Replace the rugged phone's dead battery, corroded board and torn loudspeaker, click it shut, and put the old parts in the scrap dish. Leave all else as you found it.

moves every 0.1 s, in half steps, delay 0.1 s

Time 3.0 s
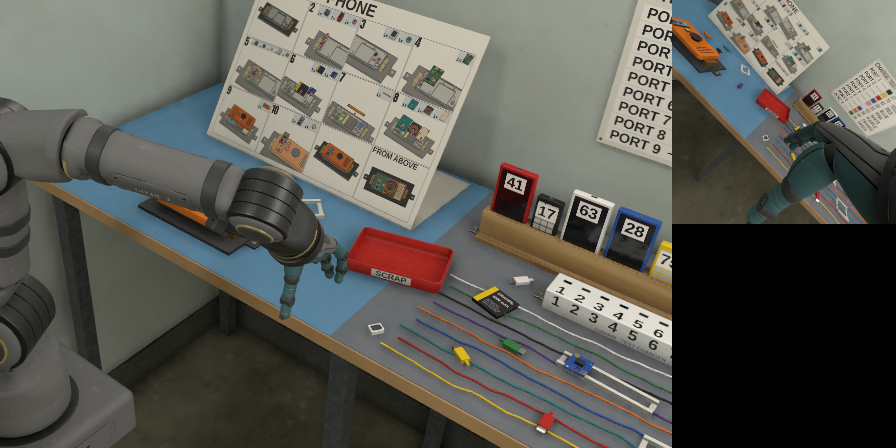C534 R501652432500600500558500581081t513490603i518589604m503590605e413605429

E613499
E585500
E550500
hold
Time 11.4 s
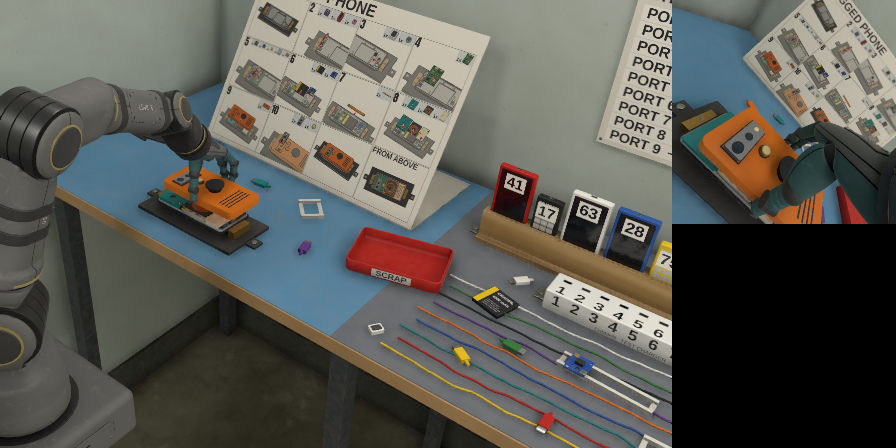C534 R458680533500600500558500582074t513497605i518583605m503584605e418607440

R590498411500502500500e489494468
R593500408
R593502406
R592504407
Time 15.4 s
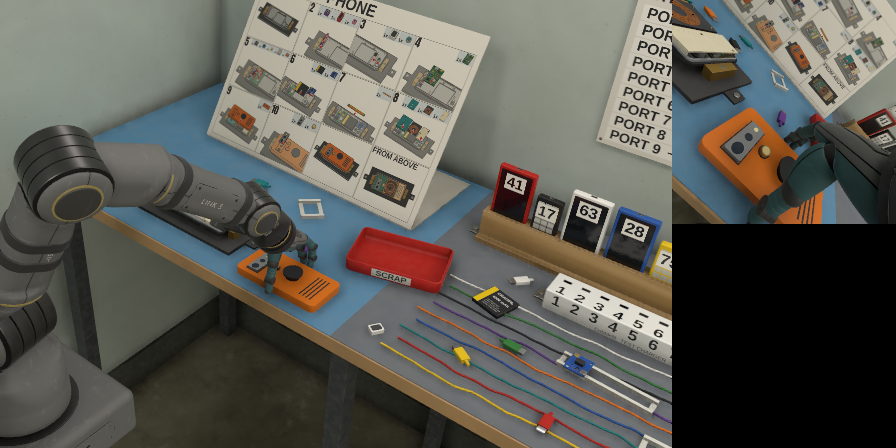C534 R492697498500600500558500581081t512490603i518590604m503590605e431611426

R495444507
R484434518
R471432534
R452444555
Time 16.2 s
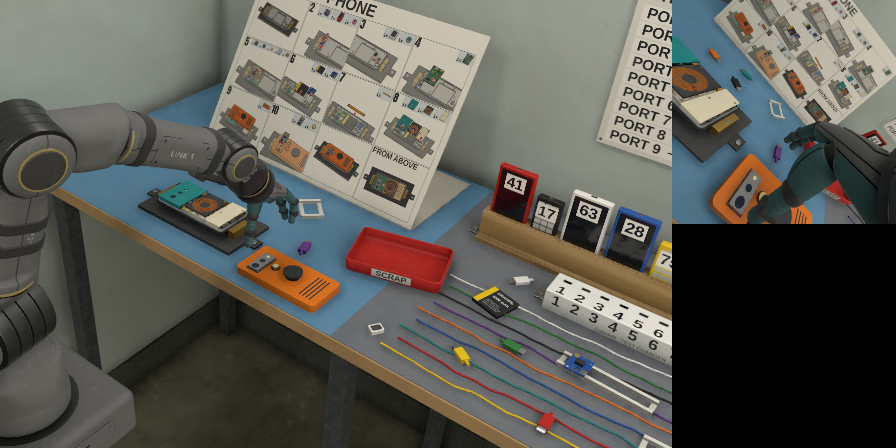C534 R477681514500600500558500581081t512490603i518590604m503590605e419606434

R418500593
R429506581
R444516567502500499500
R460526546
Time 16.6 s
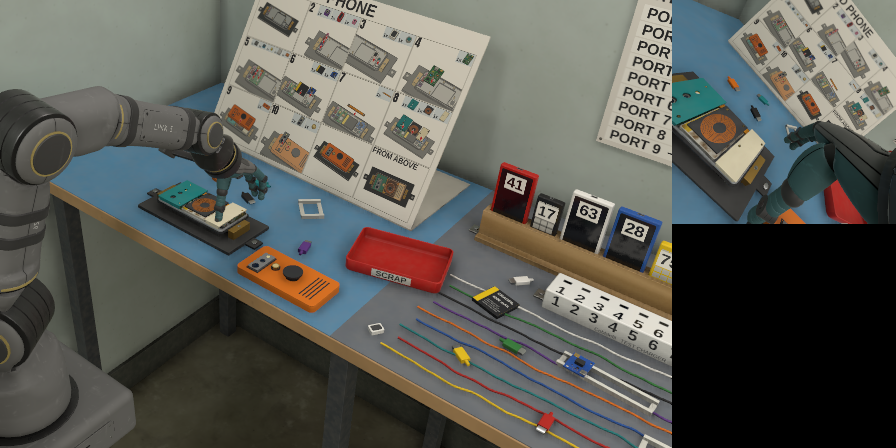C534 R466682527500600501558499582081t512490603i518590604m503590605e419607440

R476532527
R489528512
hold
hold
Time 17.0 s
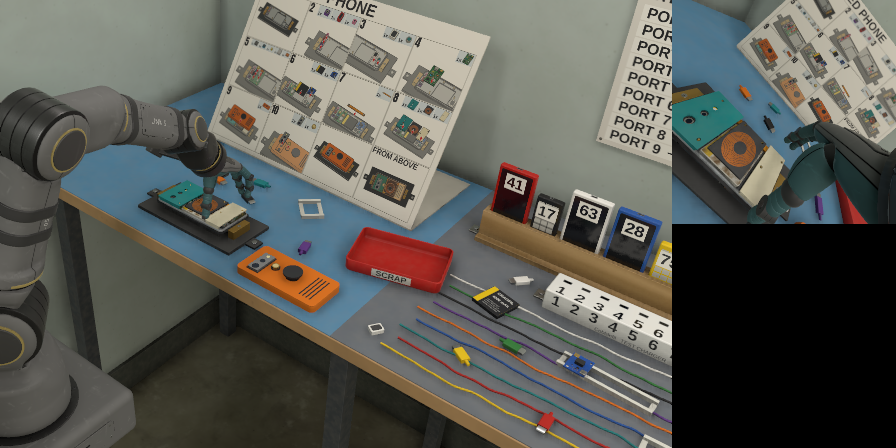C534 R461687532501600501558499582081t512490603i518590604m503590605e421608442

R501502502
hold
hold
hold
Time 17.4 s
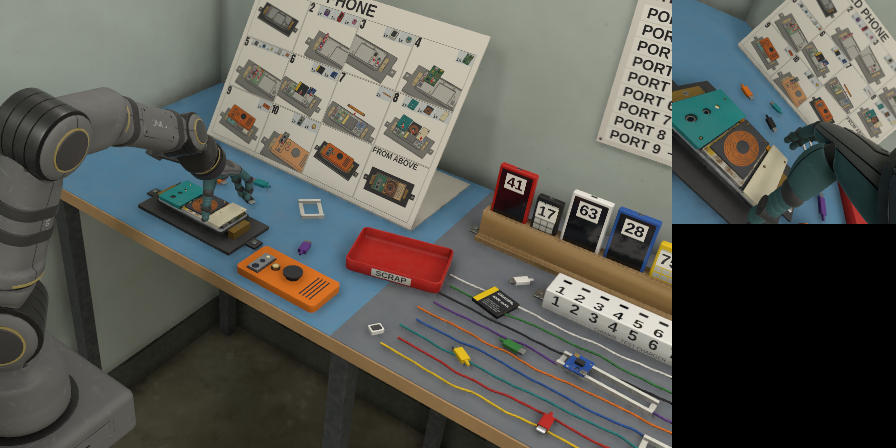C534 R461687532501600501558499582081t512490603i518590604m503590605e422608443

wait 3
R502508499t500501500i500499501m500499500
R502516499
R502522499
R503520500
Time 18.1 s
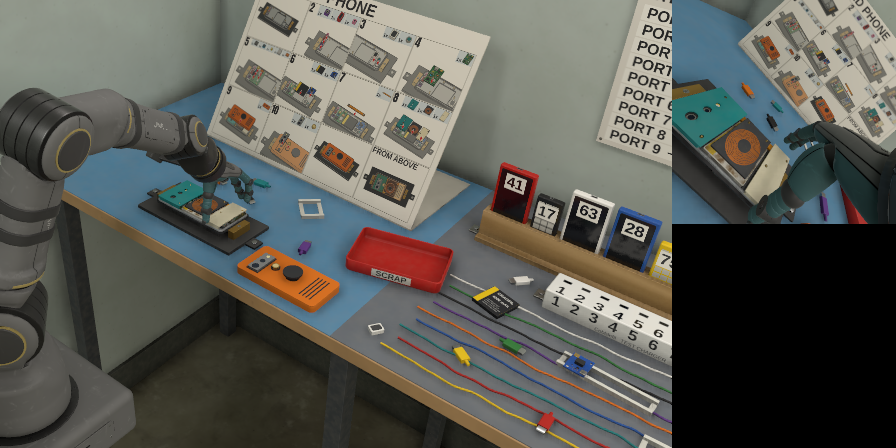C534 R462689532501600501558499582081t512491603i518589604m503589605e422608443

R503516500500502500500
R503514500
hold
hold
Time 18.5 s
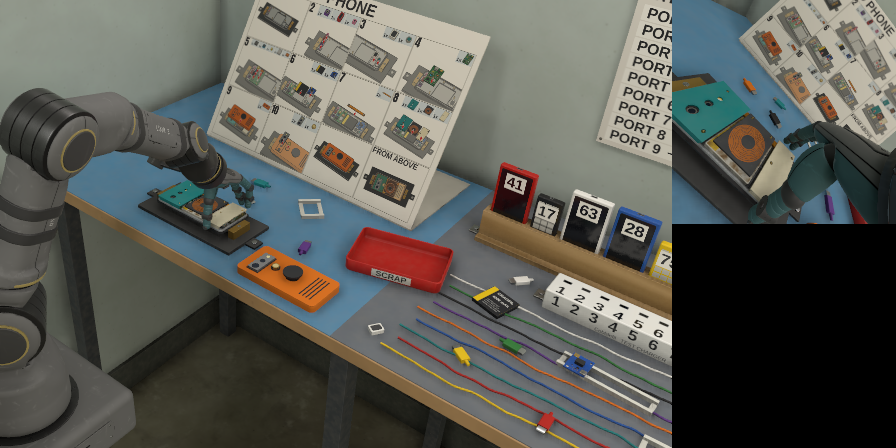C534 R462692532501600501558499581081t512491603i518589604m503589605e423609444

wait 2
Rt500508501i500495501m500496500
Rt500510501i500493501m500495500
Ri500494500m500495500
Rt500502500i500495500m500495500
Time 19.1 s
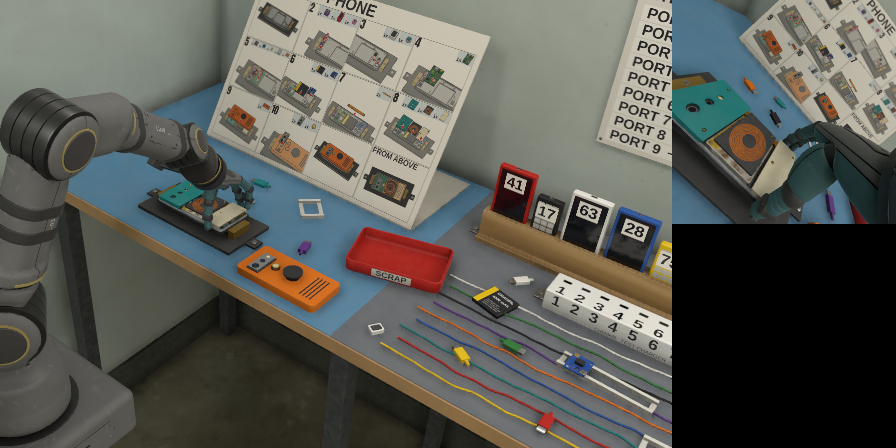C534 R462692532501600501559499581074t513497604i518583605m503585605e423609444

Ri500501500m500495500
Ri500501500m500495500
Rt500503500i500498500m500499500
Rt501519501i500487501m500495500
Rt502534498i499478501m500490500
Rt503544493i499473499m500486499
hold
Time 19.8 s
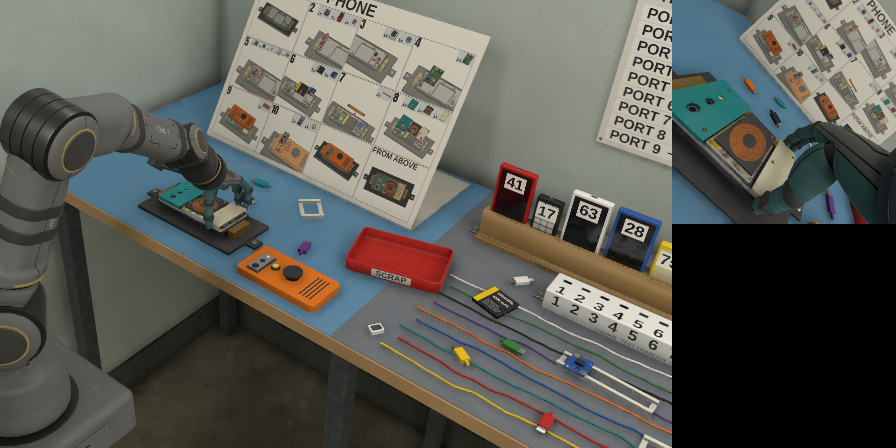C534 R462692532501600501558499581067t513500605i517580605m503580605e423609444

Rm500486499
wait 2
R503492500
R502484499
R501474502
R501470502
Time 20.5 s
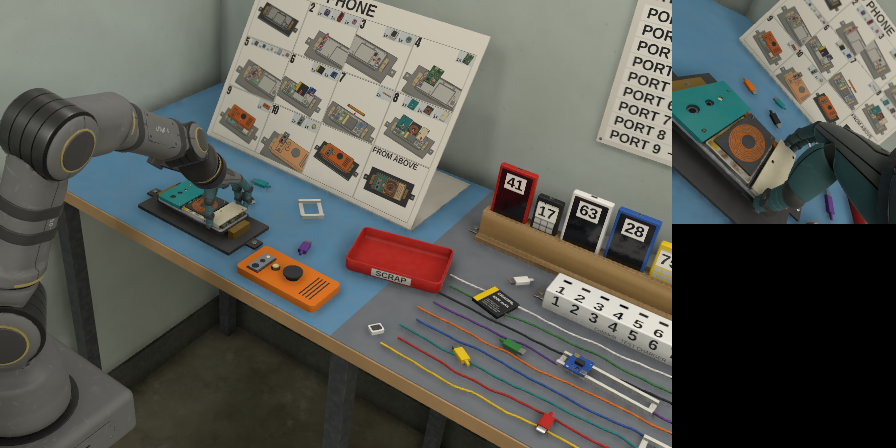C534 R462690532501600501559499581067t513500605i517580605m503581605e422608444

R506464508e505500491
R515460516e515504496
R528466531t501541493i500472499
R541476547
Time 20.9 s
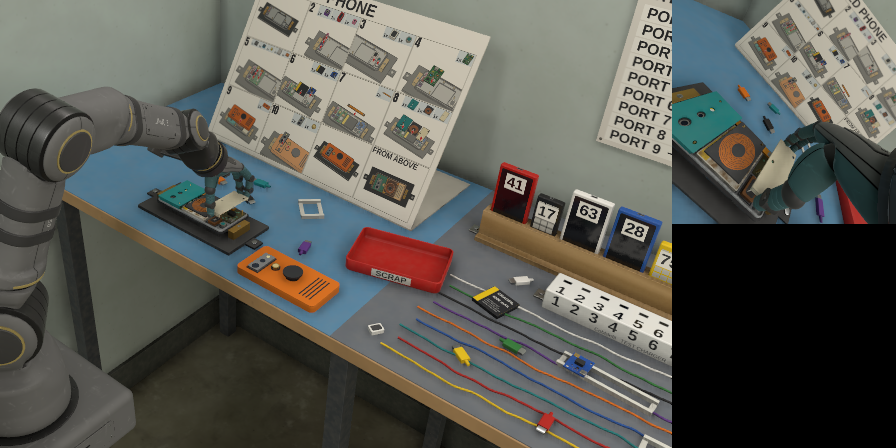C534 R463684534501600501559499581067t513500605i517580605m503581605e424609443

R556488565
R570496580
R578502589
R579508590
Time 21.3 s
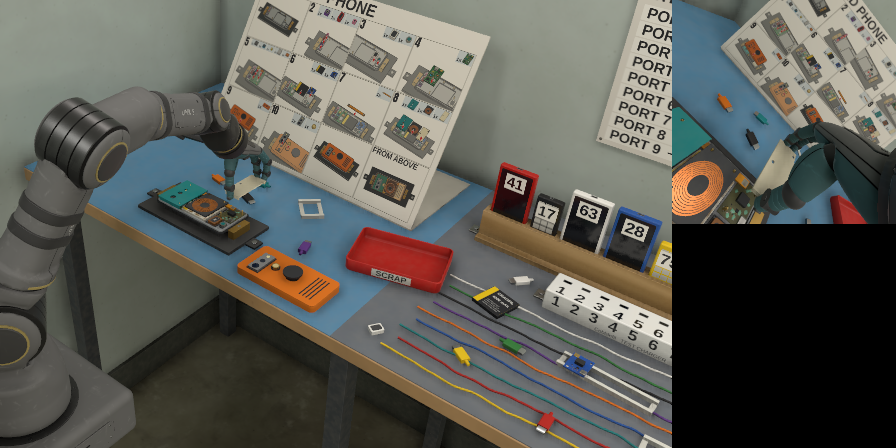C534 R473682545500600501558499581067t512500605i518580605m503581605e436617452

R570522580
R559538566
R542554548
R529562533
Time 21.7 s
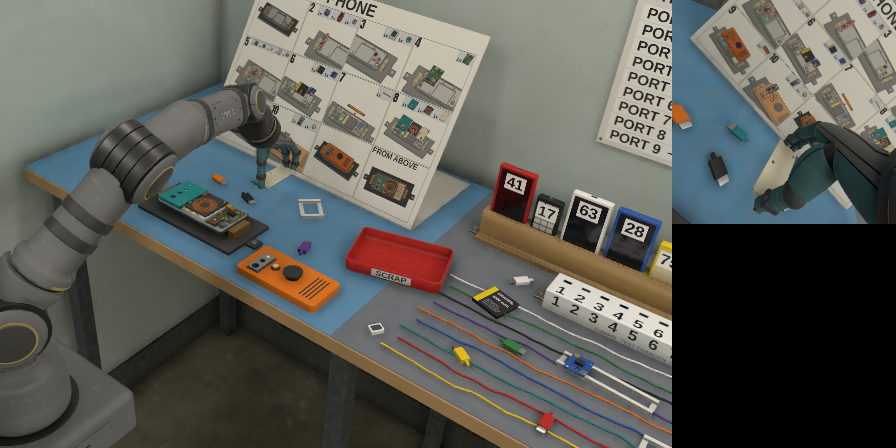C534 R484686558500600500559500581067t512500605i518580605m503581605e444630464

R515558519
R508548509
R503534503
R500524500t504541493
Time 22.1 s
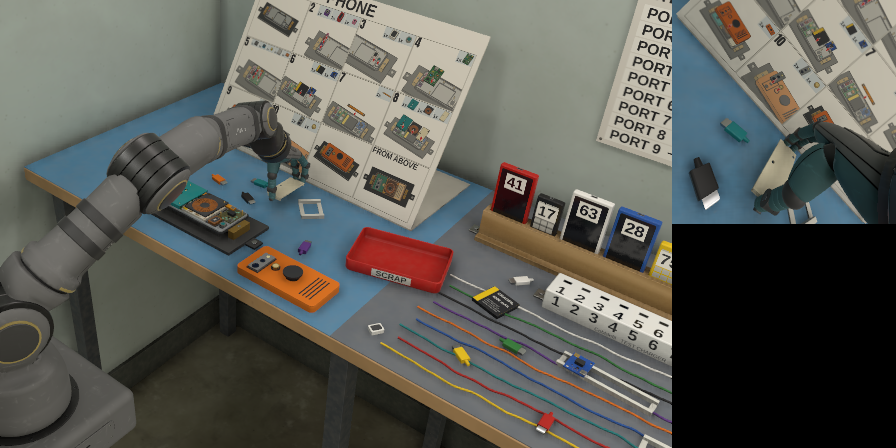C534 R487696562500600501559499581067t512500605i518580605m503581605e445634467

R502514499
hold
hold
hold
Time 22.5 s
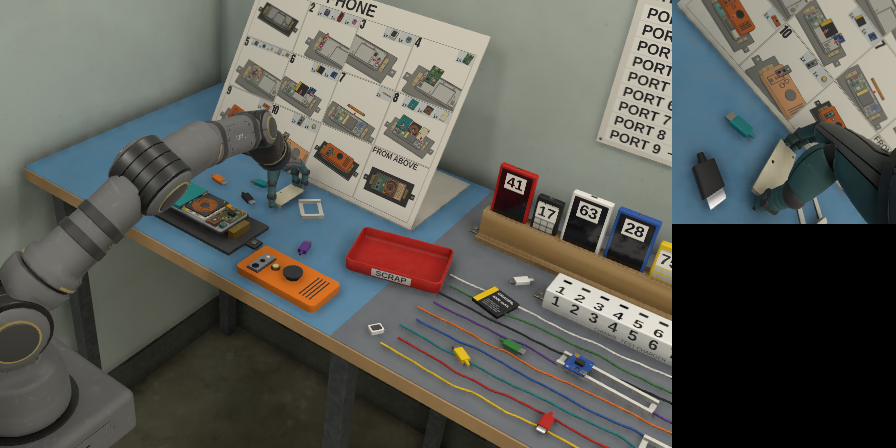C534 R487698562501600501559499581067t513500605i518580605m503581605e445635467

Rt502532497i499479500m500489500
Rt500511501i500493501m500496500
Rt500499500i500501500m500501500
Rt500499500i500501500m500501500
